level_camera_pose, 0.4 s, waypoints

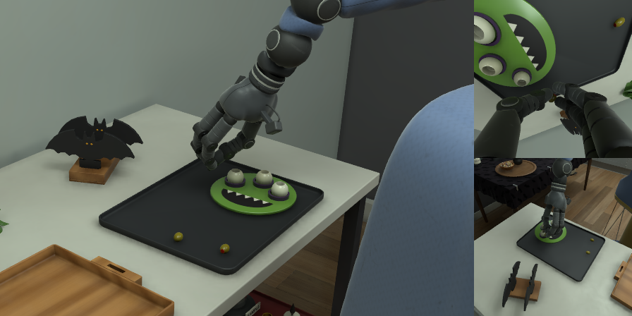R -9 587 1280, -45 88 17, -76 -27 -60, 1, tips 0 -12 177, 15 8 177, -15 14 179. Camera 670, 2 42 91, 100 -6 0
R498647570455588517424473440001t500500500i500500500m500500500

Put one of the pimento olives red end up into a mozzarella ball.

R502646571432569525427434484000t500503499m500495498
